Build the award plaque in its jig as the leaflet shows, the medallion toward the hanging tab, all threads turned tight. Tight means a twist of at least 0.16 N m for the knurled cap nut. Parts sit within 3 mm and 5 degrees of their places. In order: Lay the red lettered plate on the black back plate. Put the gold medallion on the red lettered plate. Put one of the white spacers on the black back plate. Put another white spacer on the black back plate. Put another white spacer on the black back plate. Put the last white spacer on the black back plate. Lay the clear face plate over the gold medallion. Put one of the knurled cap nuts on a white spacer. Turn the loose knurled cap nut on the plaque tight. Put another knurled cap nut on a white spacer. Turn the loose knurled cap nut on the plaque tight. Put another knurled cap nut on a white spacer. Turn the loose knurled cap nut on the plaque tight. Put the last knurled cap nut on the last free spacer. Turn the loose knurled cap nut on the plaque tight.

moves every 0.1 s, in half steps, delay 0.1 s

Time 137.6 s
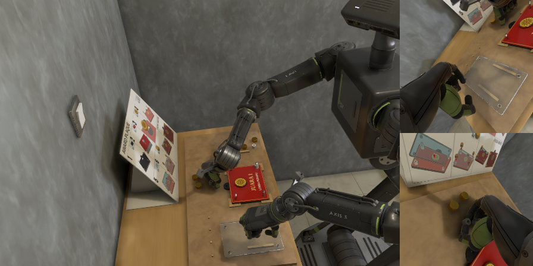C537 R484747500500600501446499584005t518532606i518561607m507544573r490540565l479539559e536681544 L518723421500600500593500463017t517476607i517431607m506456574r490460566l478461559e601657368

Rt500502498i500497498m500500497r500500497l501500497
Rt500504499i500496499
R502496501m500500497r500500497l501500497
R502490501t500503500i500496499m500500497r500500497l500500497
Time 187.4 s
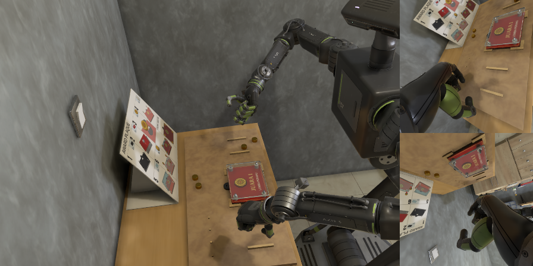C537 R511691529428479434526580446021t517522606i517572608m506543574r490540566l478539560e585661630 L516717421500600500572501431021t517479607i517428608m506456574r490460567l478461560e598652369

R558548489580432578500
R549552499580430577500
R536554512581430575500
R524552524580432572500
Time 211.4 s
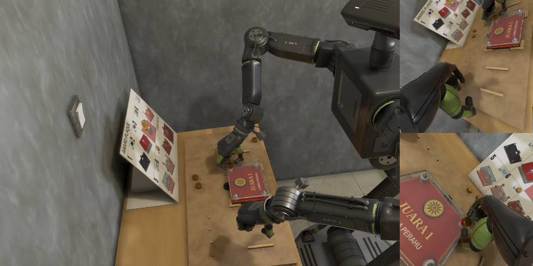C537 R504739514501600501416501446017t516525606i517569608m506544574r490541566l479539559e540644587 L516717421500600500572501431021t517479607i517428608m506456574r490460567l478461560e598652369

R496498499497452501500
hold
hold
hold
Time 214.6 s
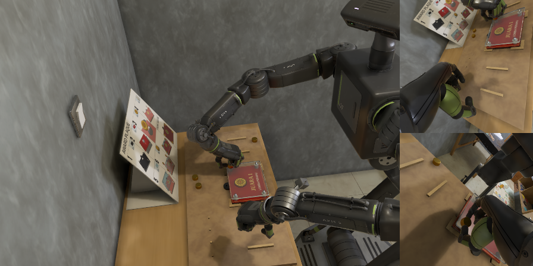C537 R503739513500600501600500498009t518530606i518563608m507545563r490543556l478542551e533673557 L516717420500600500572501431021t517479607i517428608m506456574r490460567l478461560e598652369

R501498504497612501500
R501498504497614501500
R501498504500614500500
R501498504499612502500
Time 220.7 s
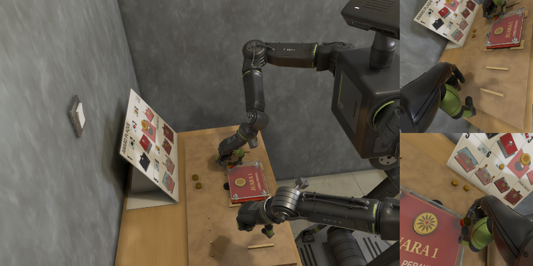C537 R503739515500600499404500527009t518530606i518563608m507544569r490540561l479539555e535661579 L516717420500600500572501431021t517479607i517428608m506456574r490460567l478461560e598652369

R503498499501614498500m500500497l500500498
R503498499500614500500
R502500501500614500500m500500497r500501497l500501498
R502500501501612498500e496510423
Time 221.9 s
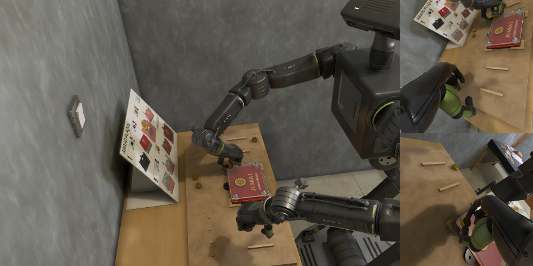C537 R503739513500600501596500529009t517530607i518563608m507545562r490543556l478542551e533672550 L516717420500600500572501431021t517479607i517428608m506456574r490460567l478461560e598652369

R499500504498612499500
R499498504500614500500
R500498506497614501500
R500498506497616501500e528514622
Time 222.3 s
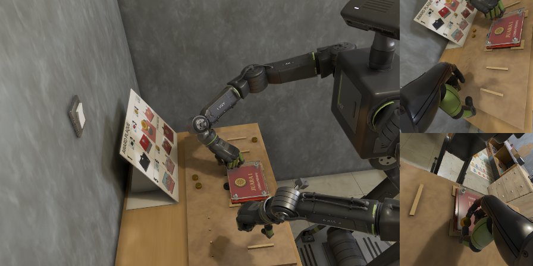C537 R503740513500600501585500447009t516530606i518563608m507545562r490543556l478542551e534674569 L516717420500600500572501431021t517479607i517428608m506456574r490460567l478461560e598652369

R500498506497616501500
R498498506497614501500
R501498504497584501500
R501498504496538501500
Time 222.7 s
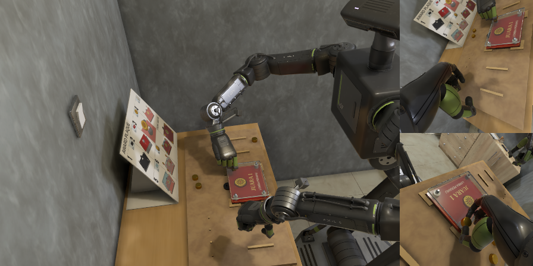C537 R503740513501600501524501403009t516530606i518563608m507545562r490543556l478542551e541674590 L516717420500600500572501431021t517479607i517428608m506456574r490460567l478461560e598652369

hold
hold
R501498503499500502500t502504498
Rt501502499i500497499
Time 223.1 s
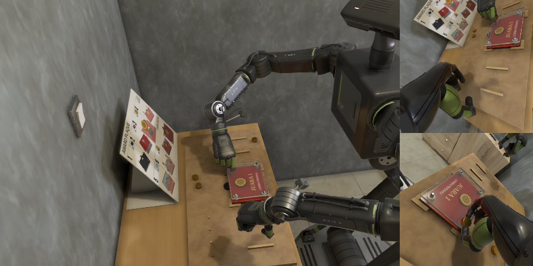C537 R503740513501600500520500402009t517530606i518563608m507545562r490543556l478542551e542674592 L516717420500600500572501431021t517479607i517428608m506456574r490460567l478461560e598652369

R501498503501498503500t499500500i500501500
R501496503499482502500t500497500i500502500
R502494501499460502500t499495501i500504500
R502494501499434502500t500495500i500504500
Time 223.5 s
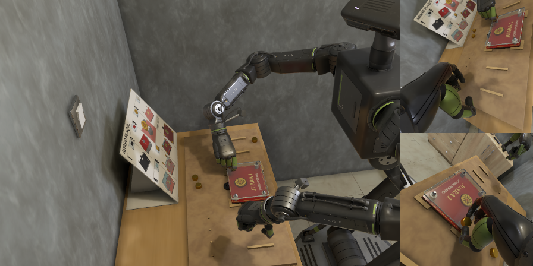C537 R503739514500600500534500406013t516528606i518566609m507545562r490543556l478542551e540674589 L516717420500600500572501431021t517479607i517428608m506456574r490460567l478461560e598652369

R503494499501406503500
R503496497502392501500m500499503r500498502l500499502
R503496497500386500500i499500499m500498507r500499504l501498503
R504498499502386501500t501500500m500499509r500498507l501498505
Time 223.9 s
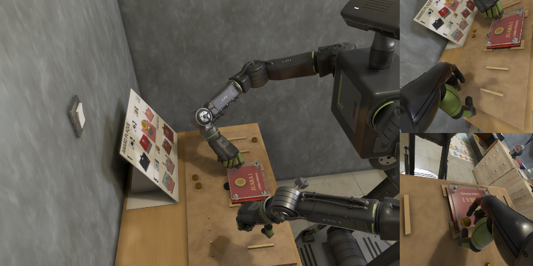C537 R503739513500600499590500456017t516525606i518569608m507544565r490542558l478541553e534675568 L516717420500600500572500431021t517479607i517428608m506456574r490460567l478461560e598652369

R506496500502386501500m500499507l500499503
R506496502502386501500m500500505r500500504l500500502
R505498504501386503500r500500502l500500502
R503498505501386503500r500500502
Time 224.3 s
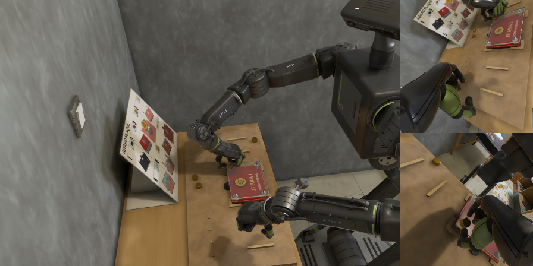C537 R503739513500600499592500539016t517525606i517569608m507543573r490541563l478540556e533672550 L516717420500600500572501431021t517479607i517428608m506456574r490460567l478461560e598652369

R501496503503384503500e498466474
R501496503503386503500r500500502l500500502e497452491
R503498503501388503500m500500501r500499501
R502498507502388501500r500499501
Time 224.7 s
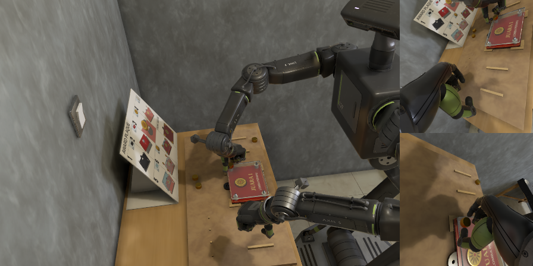C537 R503739513500600500530500595016t517525606i517569608m507543574r490541566l478539559e532663549 L516717420500600500572501431021t517479607i517428608m506456574r490460567l478461560e598652369

R502498507502386501500l501500501
R501498504500388500500
R501498504500388500500
R501496504500388500500e504480564
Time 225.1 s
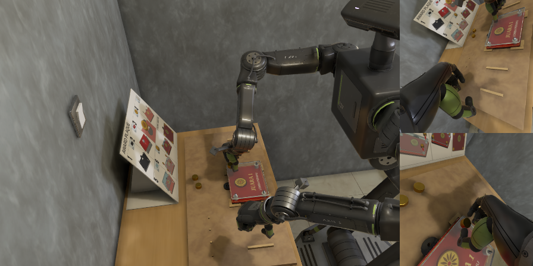C537 R503739514501600500447500585016t517525606i517569608m507543574r490540566l479539559e532654558 L516717420500600500572501431021t517479607i517428608m506456574r490460567l478461560e598652369

R501496503499388502500
R499498502499388502500
R499498502501388503500
R499500502499390502500
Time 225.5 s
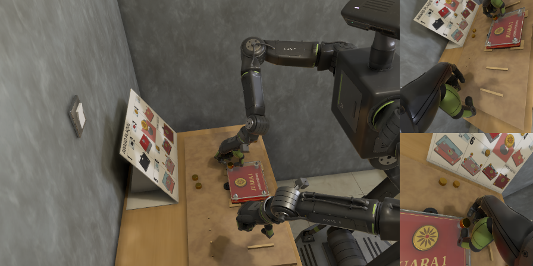C537 R503739514500600501401500516016t517525606i517569608m507543574r490540566l479539559e534649575 L516717420500600500572501431021t517479607i517428608m506456574r490460567l478461560e598652369

R499502502500388500500e530496588
R497502503500392500500
R497502501499398502500
R498500499497416501500
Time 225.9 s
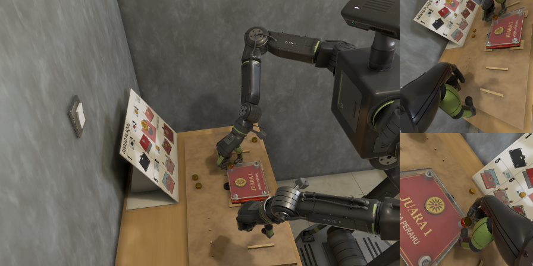C537 R503740514500600501422501438016t517525606i517569608m507543574r490540566l479539559e540645588 L516717421500600500572501431021t517479607i517428608m506456574r490460567l478461560e598652369

R497498501497456501500
hold
R499496502
hold
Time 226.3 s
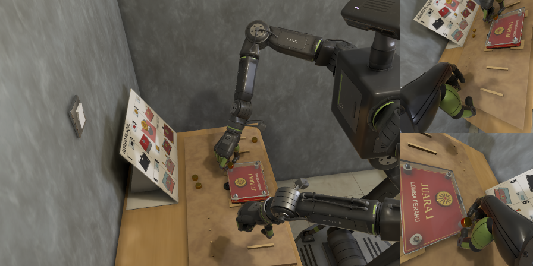C537 R503740514500600500435500424016t517525606i517569608m507543574r490540566l479539559e540641586 L516717420500600500572501431021t517479607i517428608m506456574r490460567l478461560e598652369

R499498502t500505500i500495500
hold
R502498501500502500500
R501498503500504500500t500501500i500495500
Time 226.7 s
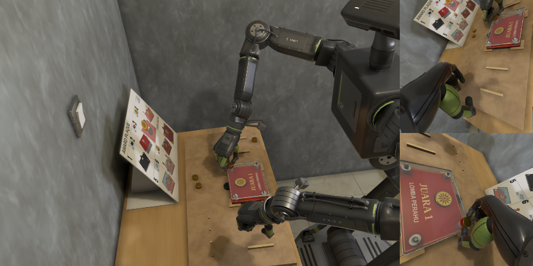C537 R503740514500600500434500424010t517528607i518565608m507543574r490540566l479539559e540641586 L516717420500600500572501431021t517479607i517428608m506456574r490460567l478461560e598652369

R501498503500510500500t500499499i500499499e501522511
R501498503501530498500t501502498i501497498m500500498r500500498l500500498e505552531
R503500505499554497500t501505497i501496497m500500497r500500497
R503498505498580499500t501505498m500500497l501500497
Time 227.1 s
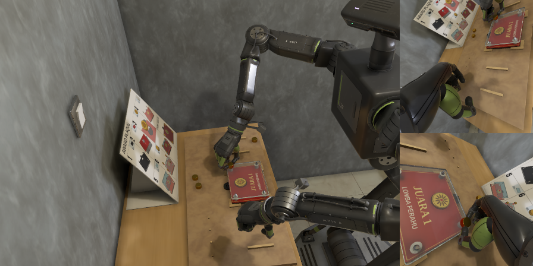C537 R503740514501600500419501441009t517529605i518563607m507543573r490540564l479539558e540650591 L516717420500600500572501431021t517479607i517428608m506456574r490460567l478461560e598652369

R503498503499600502500t501505499i501494499m500500497r500500497
R504498501499608502500m500500497r500500497l501500498e470536436
R503498499500608500500m500500497l500500498
R503498499500608500500m500500497r500500497l500500498
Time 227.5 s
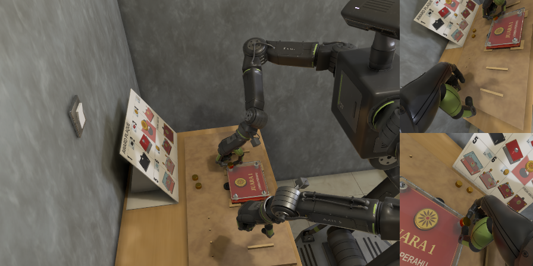C537 R503740515500600499401500515008t517530606i518562608m507543569r490540561l479540555e536659581 L516717420500600500572501431021t517479607i517428608m506456574r490460567l478461560e598652369

R504500499501608498500e477520410
R503500499501608498500m500500497r500501497l500501498
R503498499501610498500
R502500501501610498500m500500497r500501498l500501498
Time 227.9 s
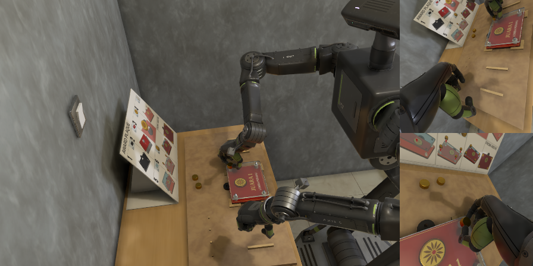C537 R504739514500600500443500582008t517530607i518562608m507543566r490540558l479540553e532665564 L516717420500600500572501431021t517479607i517428608m506456574r490460567l478461560e598652369

R500500500501610498500e498510430
R500500500501608498500t501505497m500501498r499501498l500501498e499486432
R500498500500608500500e501494444
R498498499498608499500e503506457
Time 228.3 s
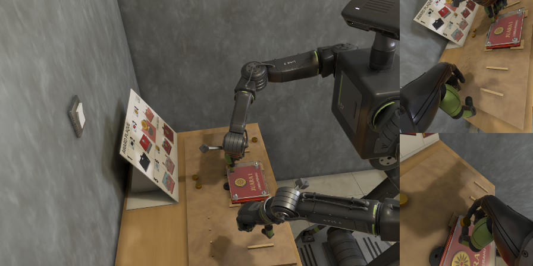C537 R504739514500600500521500598008t517530606i518563608m507544563r490541556l478541551e532666550 L516717420500600500572501431021t517479607i517428608m506456574r490460567l478461560e598652369

R498500499498610499500m500501499r500502499
R497500501498610499500
R499500502498610499500
R499498504498608499500
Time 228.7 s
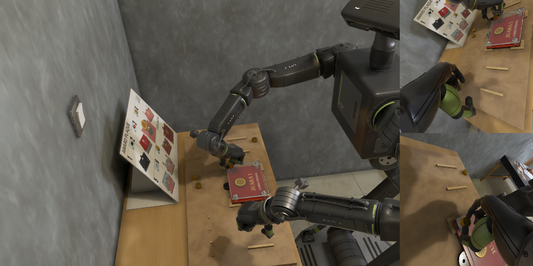C537 R503739513500600500586500551009t517530606i518563608m507545562r490543555l478542551e533671547 L516717420500600500572501431021t517479607i517428608m506456574r490460567l478461560e598652369

R499498504497610501500
R499500504497610501500
R498500506497608501500e505506588
R498498506498610499500
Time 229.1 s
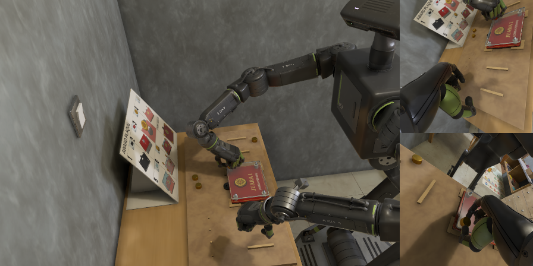C537 R503740513500600501596500472009t517530606i518563608m507545562r490543555l478542551e533673562 L516717420500600500572501431021t517479607i517428608m506456574r490460567l478461560e598652369

R500498506498610499500
R500498506497612501500
R500498506497596501500
R501498504497556501500
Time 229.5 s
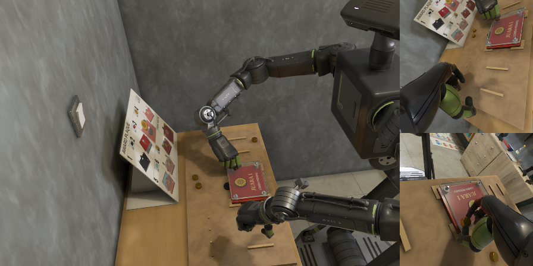C537 R503740513501600501549501413009t516531606i518564608m507545562r490543555l478542551e538674584 L516717420500600500572501431021t517479607i517428608m506456574r490460567l478461560e598652369

hold
Rt503504498i501493496
hold
Rt501502499i500495498
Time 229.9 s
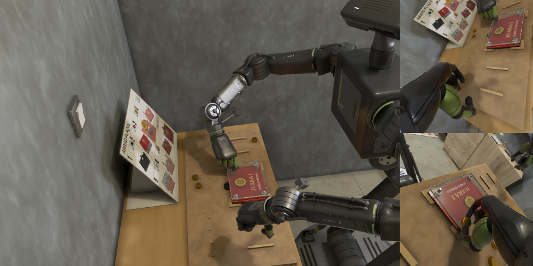C537 R503740513500600501542500409009t517530606i518563608m507545562r490543555l478542551e539673586 L516717420500600501572501431021t517479607i517428608m506456574r490460567l478461560e598652369

R501498503497498501500t499501500i500499500
R501498503497490501500t499499500i500502501
R501496503499470502500t499496500i500504500
R502496501502448501500t499495500i500505500
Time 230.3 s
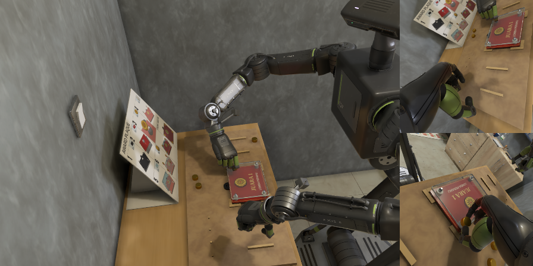C537 R503740514500600500551500414011t516529606i518566609m507545562r490543555l478542551e538674584 L516717420500600500572501431021t517479607i517428608m506456574r490460567l478461560e598652369

R503494499502426501500
R503494497499412502500t500498500m500499502r500499502l500499501
R503496499500408500500t501499500m500499506r500498504l500499504
R504498501502406501500i499500499r500498507l501498506
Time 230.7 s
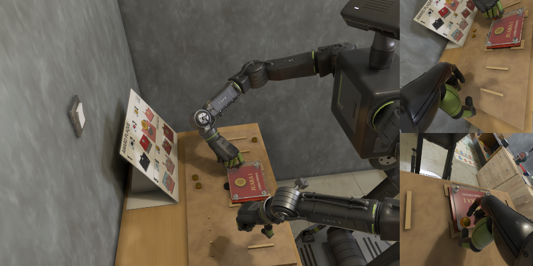C537 R503739513500600499592500460017t516525606i518570609m507544565r490542557l478541552e533674566 L516717420500600500572501431021t517479607i517428608m506456574r490460567l478461560e598652369

R506498502502406501500m500500506r500500505
R506498502501406503500m500500506r500500503l500500502
R504498501501404503500r500500502l500500502
R503500503502404501500m499500504r500500502
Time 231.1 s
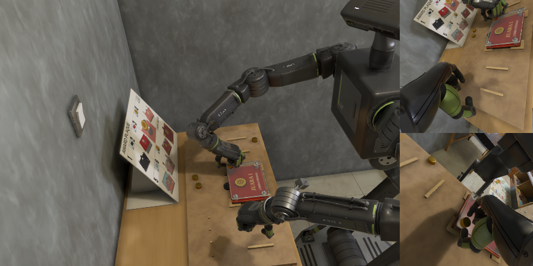C537 R503739513500600499596500529017t516525606i517569608m507544572r490541563l478540557e532671550 L516717420500600500572501431021t517479607i517428608m506456574r490460567l478461560e598652369

R503502503502406501500r500500502
R503502503501418503500m500500501r500500502l500500502
R503500503502454501500
R503500503500486500500r500499501
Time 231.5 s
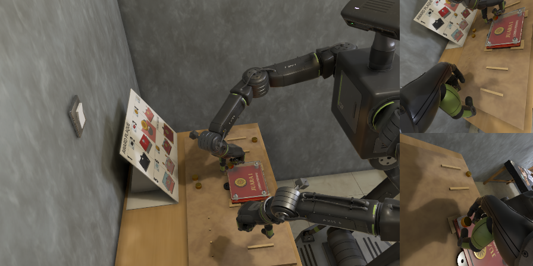C537 R503740513501600500565500576017t516525606i517570608m506544574r490541565l478539559e532669547 L516717420500600500572501431021t517479607i517428608m506456574r490460567l478461560e598652369

Rr500499501
R501498503
Rt501505500i501495500
R502498501500502500500
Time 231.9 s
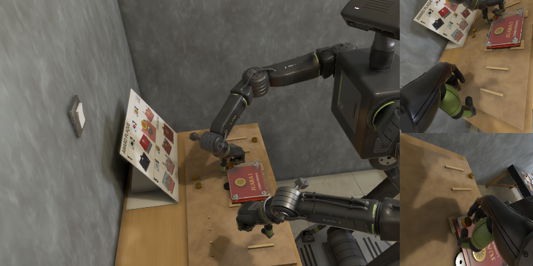C537 R503740513501600500565500576016t517525606i517569608m506544574r490540566l478540559e532669547 L516717420500600500572501431021t517479607i517428608m506456574r490460567l478461560e598652369

R501498503502504501500i501495500
R503498503500504500500
R504498501500510500500i499500500
R502498501500530500500t500498499i500498499
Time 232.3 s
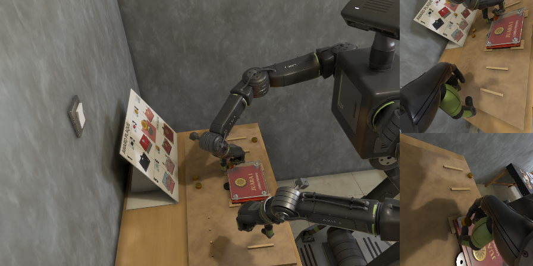C537 R503740513501600500568500573010t517529607i518565608m506544574r490540566l478540559e532669547 L516717420500600500572501431021t517479607i517428608m506456574r490460567l478461560e598652369

R502498501500550500500t500500498i500496498m500500498r500500498l501500499
R501498503500560500500t500503498i501494497m500500497r500500497l501500497
R501498503498556499500i501494498m500500497
R501498503498532499500t501505499i501494498m500500497r500500497
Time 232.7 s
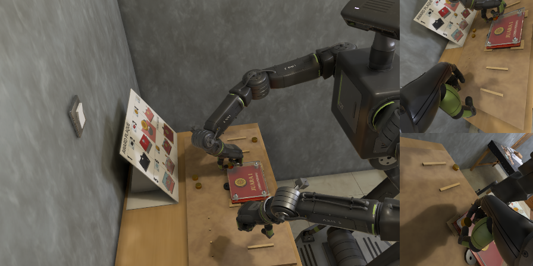C537 R503740513501600500591499541009t517529605i518563607m507544572r490540563l479540557e533672548 L516717420500600500572501431021t517479607i517428608m506456574r490460567l478461560e598652369

R502498501500510500500m500500497r500500497l501500498
R502498501t502505499m500500497l501500498
Ri501493498m500500497r500500497l500500498
Rt501507497i501490496m500500497l500500498
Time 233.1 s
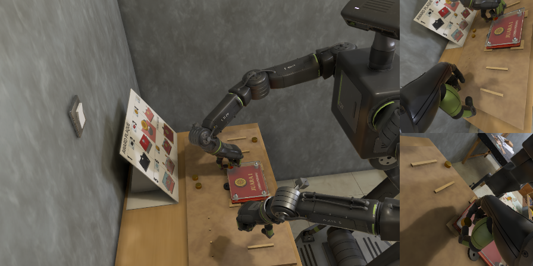C537 R503740513501600500593499536008t517530606i518563607m507544568r490540560l479540555e533672548 L516717420500600500572501431021t517479607i517428608m506456574r490460567l478461560e598652369

R502498501499500502500t502514493i503485492m500500497r500501498
R502498501499504502500t503518491i504481489m500500497r500501498l500501498
R501498503499518502500
R501500503500530500500t502519490i503480489m500501498r499501498l500501498
